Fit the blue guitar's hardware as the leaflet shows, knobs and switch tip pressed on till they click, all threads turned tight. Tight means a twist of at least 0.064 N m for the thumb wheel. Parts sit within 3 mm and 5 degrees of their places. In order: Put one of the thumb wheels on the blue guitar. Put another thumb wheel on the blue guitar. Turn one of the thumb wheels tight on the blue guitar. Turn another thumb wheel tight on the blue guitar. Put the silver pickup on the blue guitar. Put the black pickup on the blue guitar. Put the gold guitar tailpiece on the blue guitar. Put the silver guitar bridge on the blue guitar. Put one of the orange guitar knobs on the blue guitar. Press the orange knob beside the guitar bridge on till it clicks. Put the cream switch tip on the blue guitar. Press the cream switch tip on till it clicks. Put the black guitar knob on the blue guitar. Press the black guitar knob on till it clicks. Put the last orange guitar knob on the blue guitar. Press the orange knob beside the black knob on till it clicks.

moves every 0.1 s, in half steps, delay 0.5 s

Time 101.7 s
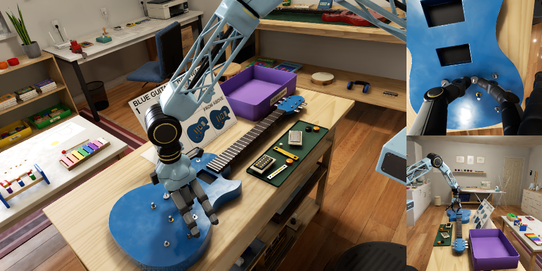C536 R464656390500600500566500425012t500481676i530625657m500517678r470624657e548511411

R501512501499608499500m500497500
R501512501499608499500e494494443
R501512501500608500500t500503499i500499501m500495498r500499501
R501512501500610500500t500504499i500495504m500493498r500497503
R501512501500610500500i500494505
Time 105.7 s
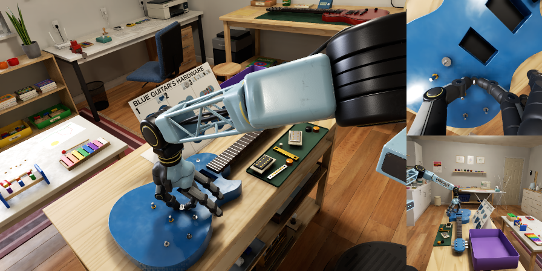C536 R463658390500600500599500487011t500483675i530615664m500517677r470615665e547539329

R501500501500410500500m500501501r500505495e499444552
R501498501500408500500t500498501i500505496r500504496e499428575
R499496501500406500500i500504497r500503497
R500498500500406500500r500503497
R500498497500406500500r500503497
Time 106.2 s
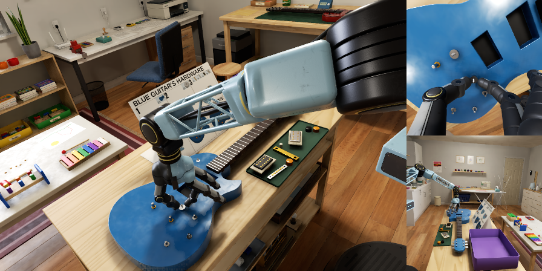C536 R463656390500600500597500525013t500482675i530615664m500518677r470618663e547535331

R501498501500406500500r500503497
R501500501500404500500r500503497
R501500499500402500500t500502500m500497500r500506494e500478537
R500500500500402500500t500505498i500499501m500491497r500506495
R500498500500402500500t500501500i500500499m500498500r500507494
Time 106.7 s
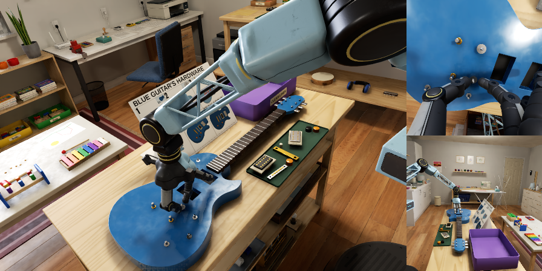C536 R463656390500600500545500589016t500480676i530624657m500519678r470620661e547522345

R500498503500402500500t500504499i500499500m500493498r500505495
R501500501500402500500t500514494i500495504m500479490r500499500
R501500501500400500500t500500501i500501499m500501501r500502498e500486542
R501500499501398499500m500505502
R501498499501398499500m500507503r500508493
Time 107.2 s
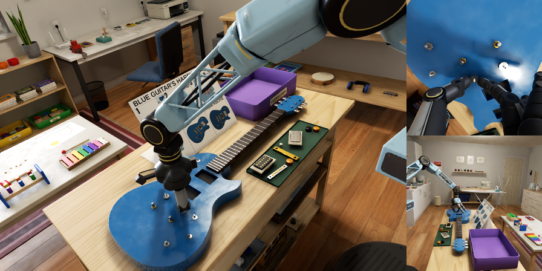C536 R463656390500600500460500592011t500481675i530624657m500516678r470619662e547515356

R500500500499398499500i500502499m500506502r500505496
R500500503499398499500m500502501
R501500501500396500500
R500500500500396500500m500499499e500494545
R501500501500398500500
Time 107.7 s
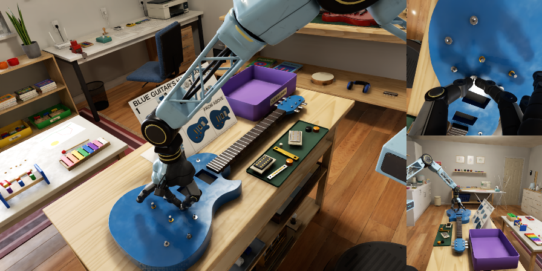C536 R463656390500600500403499525004t500485675i530623658m500512677r470620661e547510367

R501500501500398500500
R500498500500394500500
R500504500500416500500
R500518500500458500500
R500522500500512500500
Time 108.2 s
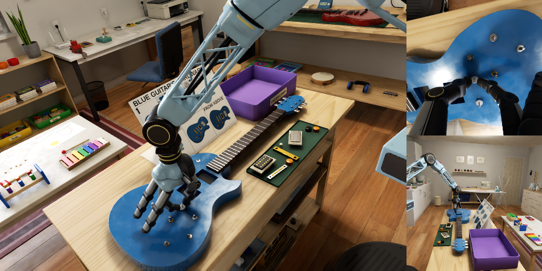C536 R463656390500600500423500437010t500483676i530625657m500516679r470625657e547508381

R501516501500564500500m500500501e493510465
R501512501499598499500t500504499i500499501m500495499r500498501e494508446
R503512500499610499500t500505499i500497503m500493498r500496503
R501512501500612500500i500496503r500494505
R503512500500612500500i500496503
